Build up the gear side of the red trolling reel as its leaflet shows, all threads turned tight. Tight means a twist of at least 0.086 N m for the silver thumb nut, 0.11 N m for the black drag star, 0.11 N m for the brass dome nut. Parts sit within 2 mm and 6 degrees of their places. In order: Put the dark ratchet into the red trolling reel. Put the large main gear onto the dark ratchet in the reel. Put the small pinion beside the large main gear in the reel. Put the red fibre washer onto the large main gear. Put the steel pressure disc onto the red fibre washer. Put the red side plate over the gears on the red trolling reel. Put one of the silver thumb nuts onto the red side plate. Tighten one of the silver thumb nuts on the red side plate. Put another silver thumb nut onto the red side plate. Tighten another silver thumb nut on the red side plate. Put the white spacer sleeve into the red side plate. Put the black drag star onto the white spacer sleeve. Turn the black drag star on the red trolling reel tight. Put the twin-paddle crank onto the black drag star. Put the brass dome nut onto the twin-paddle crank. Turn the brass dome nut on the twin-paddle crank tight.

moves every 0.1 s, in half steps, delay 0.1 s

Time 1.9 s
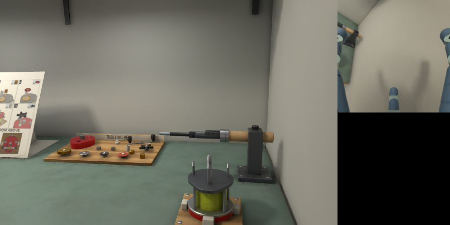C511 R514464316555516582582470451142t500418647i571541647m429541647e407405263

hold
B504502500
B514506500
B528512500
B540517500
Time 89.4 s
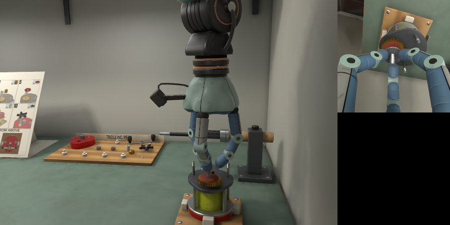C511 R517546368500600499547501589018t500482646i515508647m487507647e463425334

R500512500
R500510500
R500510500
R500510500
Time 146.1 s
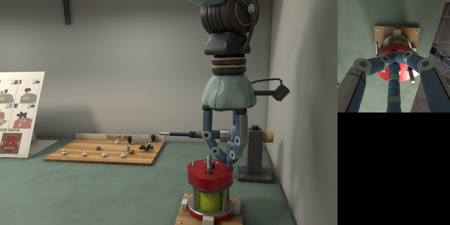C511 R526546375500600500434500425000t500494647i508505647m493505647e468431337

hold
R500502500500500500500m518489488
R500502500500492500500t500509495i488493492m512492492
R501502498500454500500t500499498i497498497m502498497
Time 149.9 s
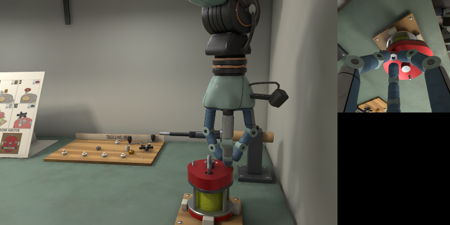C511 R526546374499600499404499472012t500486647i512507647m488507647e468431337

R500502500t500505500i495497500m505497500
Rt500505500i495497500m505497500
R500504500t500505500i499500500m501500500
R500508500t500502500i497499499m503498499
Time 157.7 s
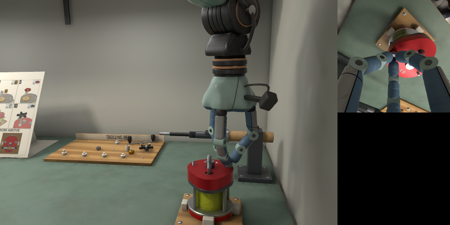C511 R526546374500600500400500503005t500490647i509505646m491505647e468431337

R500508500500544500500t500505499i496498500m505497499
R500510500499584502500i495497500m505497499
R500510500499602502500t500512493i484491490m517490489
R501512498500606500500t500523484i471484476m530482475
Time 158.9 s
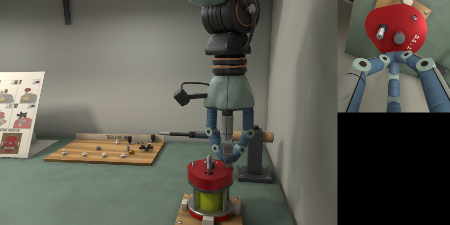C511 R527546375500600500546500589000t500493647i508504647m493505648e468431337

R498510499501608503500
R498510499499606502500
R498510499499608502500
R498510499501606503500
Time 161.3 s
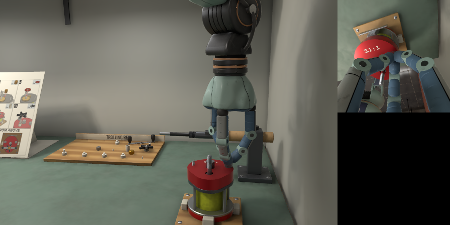C511 R526546374499600500551500414000t500493647i508503647m494505647e468431337

hold
R500512500499504502500
R500512500499516502500
R500512500502524501500
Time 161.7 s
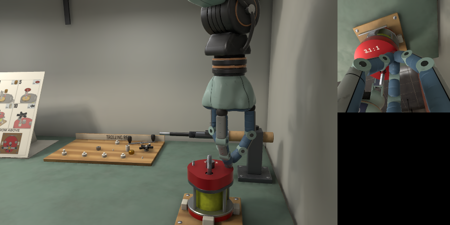C511 R526546374500600499549500413000t500493647i508503647m494505647e468431337

R500512500502518501500
hold
hold
R499512502499504502500
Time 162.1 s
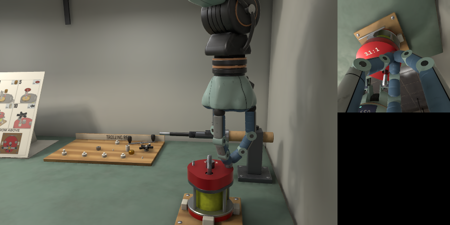C511 R526546374500600500540500408000t500493647i509503647m494505647e468430337

R499512502499516502500
R500512500500526500500
R500512500500520500500
hold
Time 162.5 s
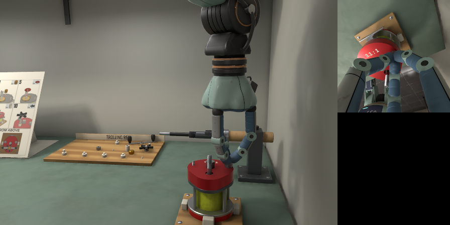C511 R526546374500600500529500404000t500493647i509503647m495505647e468430337

hold
R502512501499504502500
R502512501499516502500
R502512501501526503500
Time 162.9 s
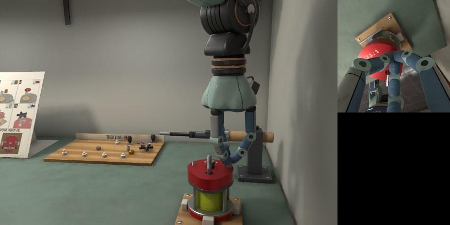C511 R526546374500600499525499403000t500493647i509502647m495505647e468431337

R502512501502520501500
hold
hold
R502512501499502502500
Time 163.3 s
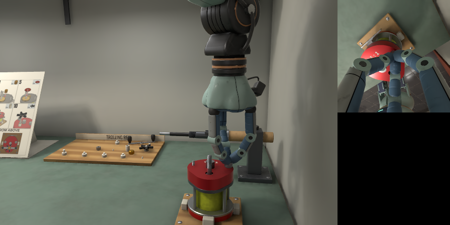C511 R526546374500600500514500401000t500493647i509502647m495506647e468430337

R502512501499514502500
R502512501499526502500
R502512501500520500500
hold
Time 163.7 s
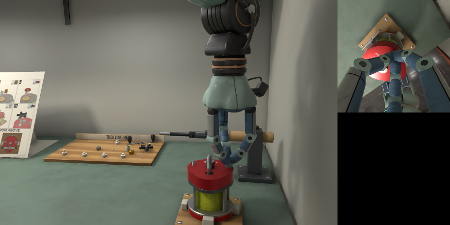C511 R526546374500600500503500400000t500494647i509501647m495506647e468431337

hold
R502512501499504502500
R502512501499516502500
R502512501502526501500
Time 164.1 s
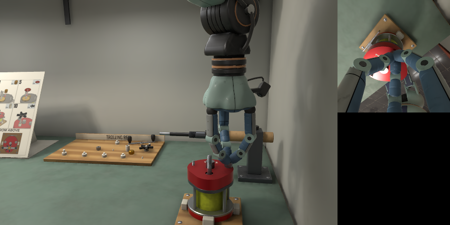C511 R526546374500600499499499400000t500494647i509501647m495506647e468431337

R502512501502520501500
hold
hold
R502512501500502500500
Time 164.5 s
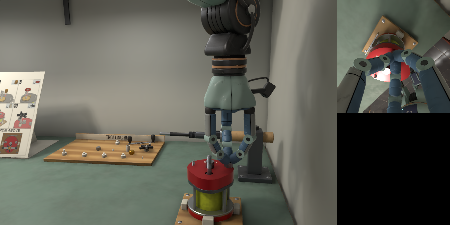C511 R526546374500600500488500401000t500494647i509501647m495506647e468431337

R502512501500514500500
R502512501499526502500
R502512501499520502500
hold
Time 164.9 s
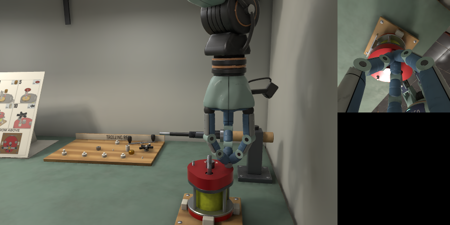C511 R526546374500600499477499403000t500494647i509501647m495506647e468431337

hold
R502502501500500500500t500530477i462482464m534476463
R502506501t500521484i471487475m526481475
R502510501502504501500t500503495i490498492m506493492
Rt500489500i505507499m490502499
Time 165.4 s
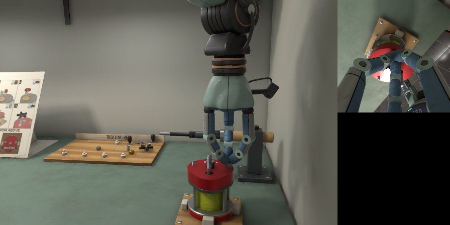C511 R526546374500600499477499403000t500493646i510501647m495506647e468431337

R502508501t500487501i507508500m487504500
Rt500488502i509510501m486504501
Ri506505501
Rt500499500i502502501m498501501
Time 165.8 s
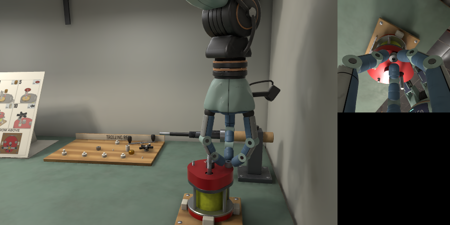C511 R526547375499600500475500403022t500481647i516509646m484509646e468431337

Ri500500501
Rt500501500i499499500
R500498500
R497482501
R494464504500498500500
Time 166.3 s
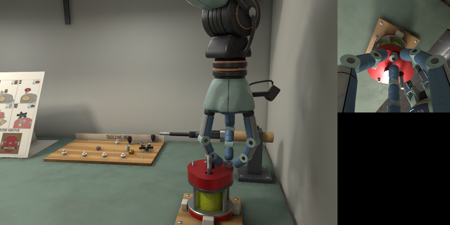C511 R526547374499600500475500403022t500481647i517510647m483510647e468430337

R485446513501494498500
R473432522504490493500
R455424536506480483500
R441424547512472472500
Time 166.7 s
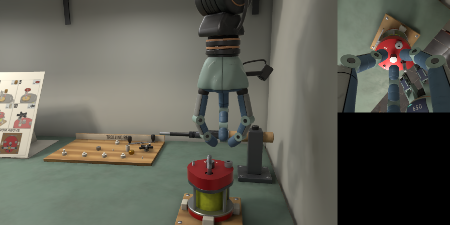C511 R522534378504600502481503402022t500481647i517510646m483510647e458422333

R436434548518468469500
R441448547521468470500
R446458545523466471500
R448462546523464471500
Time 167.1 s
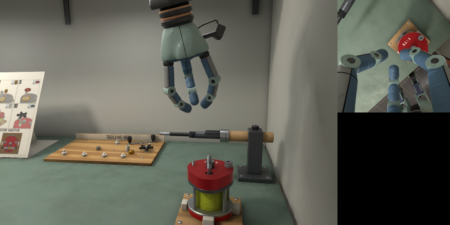C511 R510520389524595519508517402022t500481647i517510646m483510647e441412325

R449462548521462470500
R453464550519462471500
R455466558516460472500
R457466564513460473500
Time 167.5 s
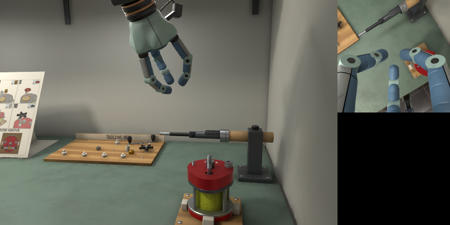C511 R499511401536584542541526413022t500481647i517510646m483510647e432408318

R458464571505458476500
R458466580498456477500
R461472588495454478500
R462482590493454479500
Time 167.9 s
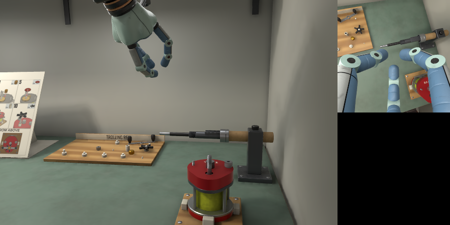C511 R490504418534576555571518432022t500481647i517510646m483510647e432409321

R458496589491454478500
R453510586491454478500
R449526580493456479500
R446542573491454478500
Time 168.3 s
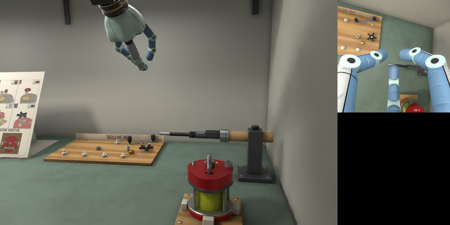C511 R481504437527575561592500460022t500481647i517510646m483510647e435413331

R443554565486454479500
R441560560479456483500
R445560553474460489500
R451558545468464493500
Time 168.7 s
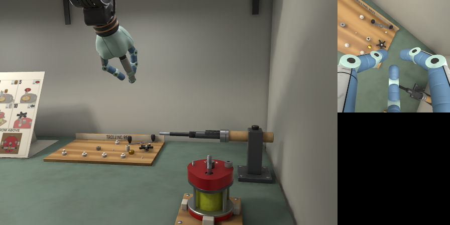C511 R468516451517580558598483494022t500481647i517510646m483510647e436421345

R453558541463464497500
R454560539462466501500
R454562538458468504500
R454566538458470504500
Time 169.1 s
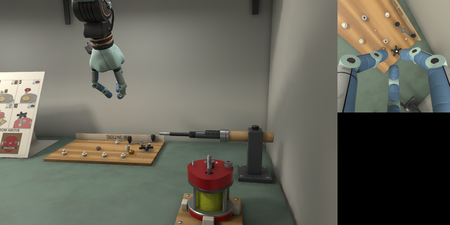C511 R458529459505593536596485525022t500481647i517509646m483510647e437435362

R454574539459470502500
R451580540460472500500
R454582535470478498500
R461578530480484499500
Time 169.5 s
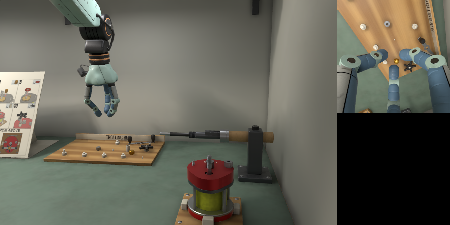C511 R447546467500600506588498548022t500481647i517509646m483510647e434464381

R472566520491490500500
R482554513498494499500
R492538507
R497526505
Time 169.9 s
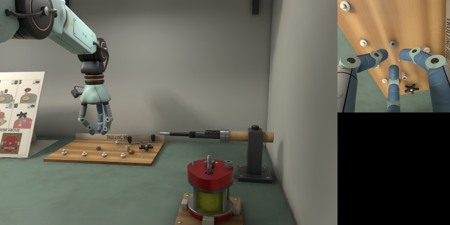C511 R441560470500600499584501554022t500481647i517509646m483510647e431480386

hold
R500502500
hold
hold
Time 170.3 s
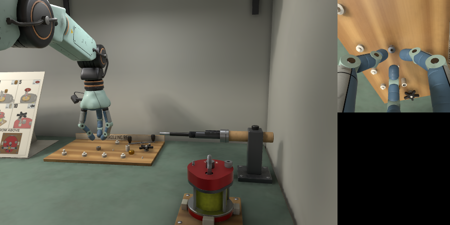C511 R441562470500600499584500554022t500481647i517509646m483510647e431480386

hold
R500514500500502500500
R499530497
R499536497500502500500
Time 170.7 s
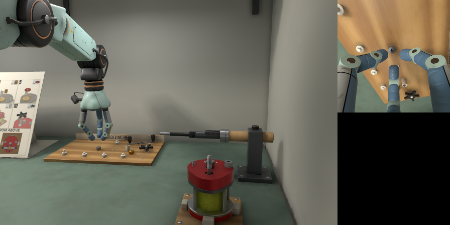C511 R441565470500600499585500553022t500481647i517509646m483510647e431482387

R499532497
R500520500
R500506500
hold
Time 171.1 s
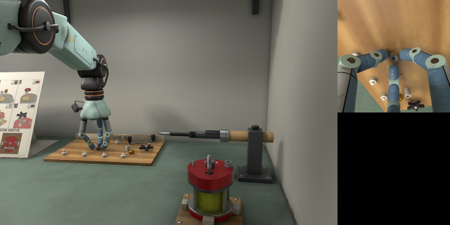C511 R441570470500600499585500553022t500481647i517509646m483510647e431484387

hold
hold
R500502500
R500506500
R500506500
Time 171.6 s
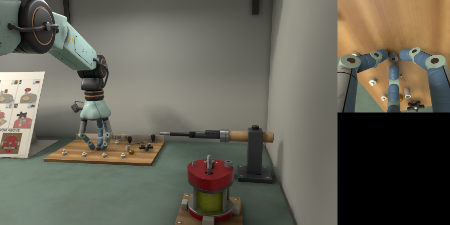C511 R441570470500600500585500553022t500481647i517509646m483510647e431484387

R500506500
R500506500
R500506500
R500500500
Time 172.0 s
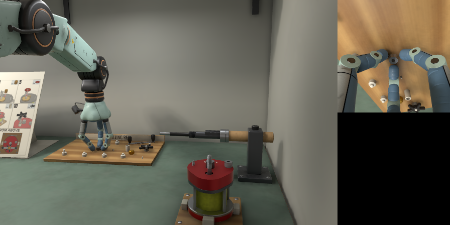C511 R441571470500600500585500553022t500481647i517509646m483510647e431484387

hold
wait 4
Rt500505500i496498500m505497500
hold
Rt500505500i496498500m505497500
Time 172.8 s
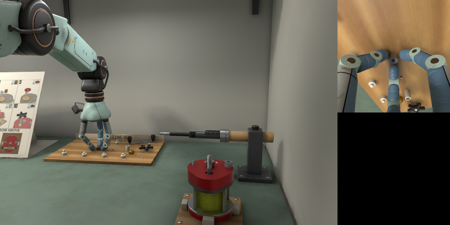C511 R441571470500600500585500553018t500483647i515509647m485509647e431484387

Rt500505500i496498500m505497500
Rt500501500i496498500m505497500
Rt500502498i497498498m503498498
Rt500506496i492495495m508495495
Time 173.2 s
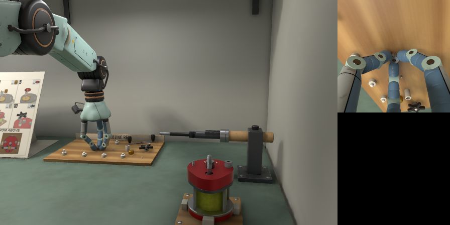C511 R441571470500600500585500553012t500486647i513507647m489507648e431484387

Rt500511494i488493492m512493491
R500498500t500511495i487493493m513492492
R500492500m513493492
R500486500i488493493
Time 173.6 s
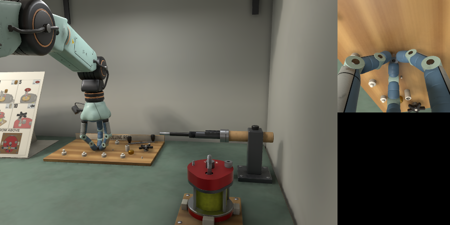C511 R441571470500600499585500553009t500487646i512507646m490506646e431484387

R500482500
R500478500
R500476500
R500476500
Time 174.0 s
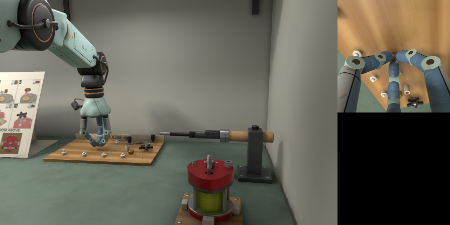C511 R441567470500600500585500553009t500487646i512507646m490506646e431481386

R500476500
R500482500
hold
hold
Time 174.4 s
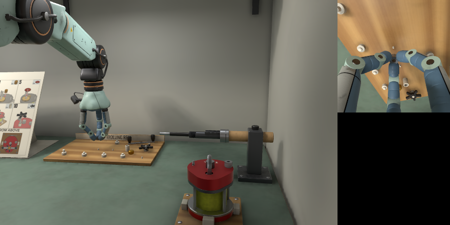C511 R441562470500600500585500553009t500487646i512507646m490506646e431479386

hold
hold
R502482496
R506462492502500501500
R515442483508498502500
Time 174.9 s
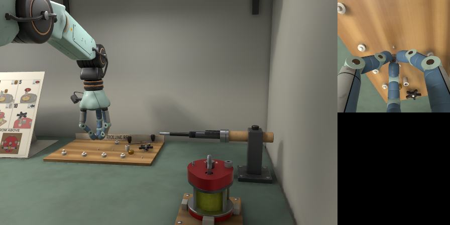C511 R441560469500600500585500553009t500487646i512507646m490506646e431475385

R522432473515492501500
R529422463528482498500
R532422458537472494500
R529432459538468487500
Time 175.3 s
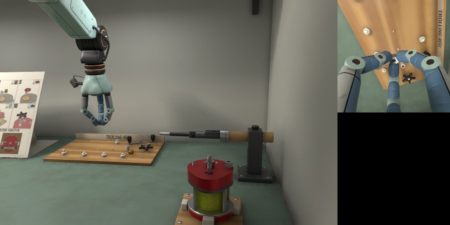C511 R447545464500599516580490560009t500487646i512507646m490506646e435446371

R529442461536466482500i487492492m512492493
R525450463531466478500
R525454463527466473500
R524458465523466471500
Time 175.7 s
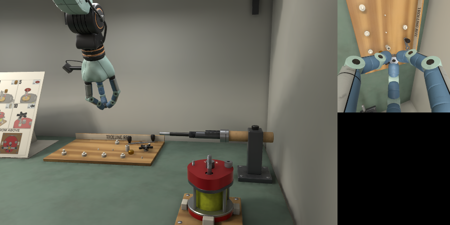C511 R453532456506591542559463572009t500487646i511506646m489506646e435428355

R526460466520464470500
R527462464514464467500
R527464464509464464500
R525466463503464463500
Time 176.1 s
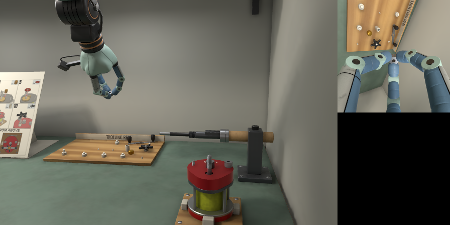C511 R459522449513581557526442577009t500487646i511506646m489506646e434419343

R528466462498462463500
R529470461493462465500
R529476459488464465500
R529480459488464465500
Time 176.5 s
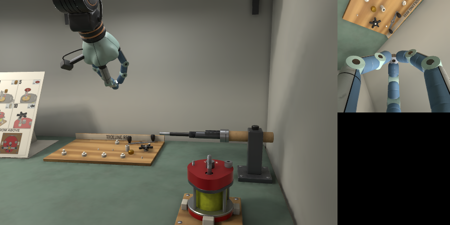C511 R465515441517579559487442580009t500487646i511506646m489506646e433414334

R528482458488462465500
R529486456487462464500
R527490455485464463500i488492493
R528494453484464465500
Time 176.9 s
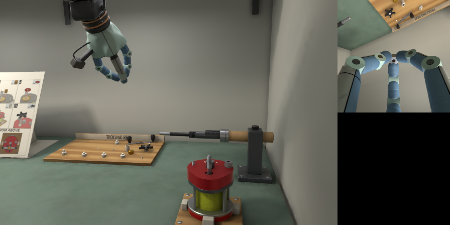C511 R471512431521579558450458576009t500487646i511506646m489506646e432411327

R530498453484462465500
R530502453484462465500
R530504453483464467500
R530506453480464468500
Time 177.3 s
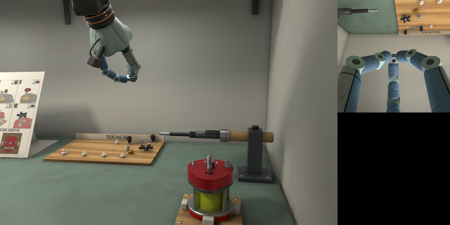C511 R477511421525579555423483561009t500487646i511506646m489506646e431409322

R531508451478462467500
R533512452474464471500
R533514452470464476500
R534516454467464481500
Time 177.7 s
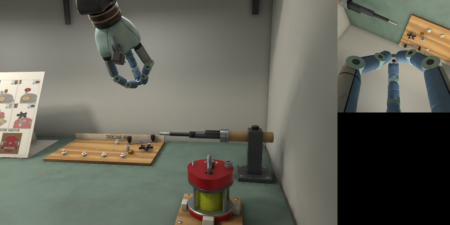C511 R484514410528583549408510537009t500487646i511506646m489506646e431408319

R536516455464466487500
R538520454462466492500
R537522456461466498500
R540526455458466504500
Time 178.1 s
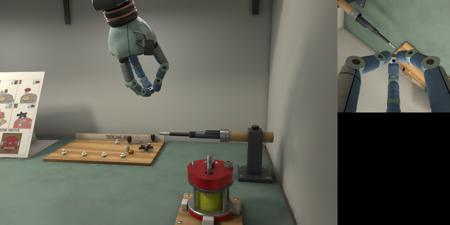C511 R491518399524591532403523506009t500487646i511506646m489506646e435410322

R544530453458468508500
R550540449463470515500
R557550444467472522500
R553560448474480521500
